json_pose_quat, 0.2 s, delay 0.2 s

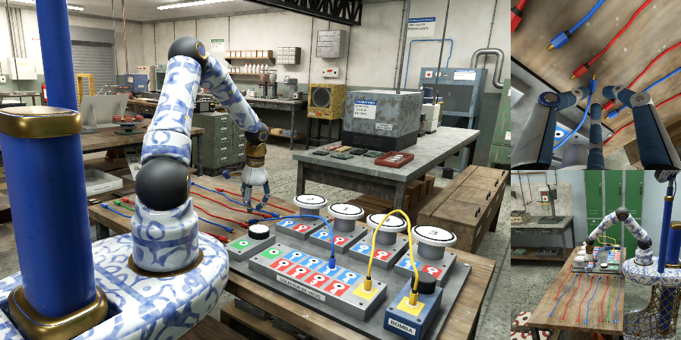R 500 129 927, 7 10 -99, 94 33 10, 24, tips 0 -20 147, 18 10 146, -17 10 146. Base. Camera -373 -605 1363, 74 62 -26, 64 -76 3
{"arm": {"position": [0.500, 0.129, 0.927], "rotation": [0.000, -0.575, -0.816, -0.063], "gripper": 0.024, "thumb": [0.000, -0.020, 0.147], "index": [0.018, 0.010, 0.146], "middle": [-0.017, 0.010, 0.146]}, "base": [0.000, 0.000, 0.000]}

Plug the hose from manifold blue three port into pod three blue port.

{"arm": {"position": [0.505, 0.127, 0.923], "rotation": [0.039, -0.729, -0.683, -0.014], "gripper": 0.025, "middle": [-0.018, 0.010, 0.147]}}
